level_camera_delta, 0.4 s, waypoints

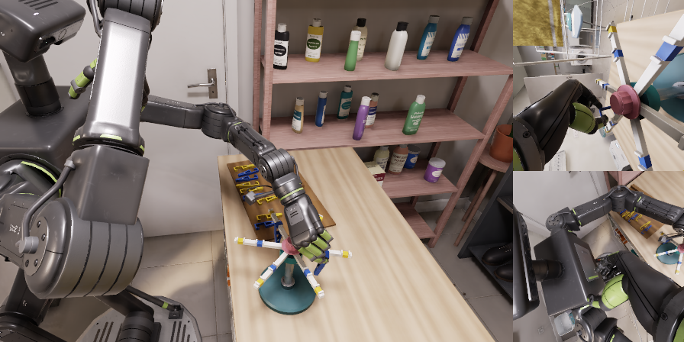R -275 233 524, -82 57 -1, 41 60 69, 49, tips 15 15 124, 21 79 125, 4 79 125, -12 80 122, -27 82 110. L 161 573 479, 69 72 -9, 14 -1 99, 8, tips 17 -30 124, 16 -62 126, 7 -44 66, -10 -42 59, -21 -41 53. Base. Camera 759, 1 59 81, 100 -2 0

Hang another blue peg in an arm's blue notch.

R500500500500500500501t500500500i500500500m500500500r500500500l500500500 L501500502497500500492t500496499i501505499m500500500r500500500l500500500 B500500500
